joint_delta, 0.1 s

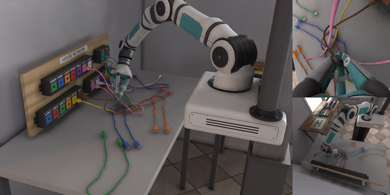R joints 37 68 63 29 77 35, 587 -254 59, -4 61 -79, 5 -79 -61, 0, tips 0 -5 149, 9 -1 151, 4 8 151, -7 8 152, -9 -2 151. Torso joints 731. Base. Camera -2 1071 707, 29 -86 -41, -94 -33 3

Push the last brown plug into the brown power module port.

R494461540488487502506t500514492i480504489m489483490r513482489l520506489 B500500500
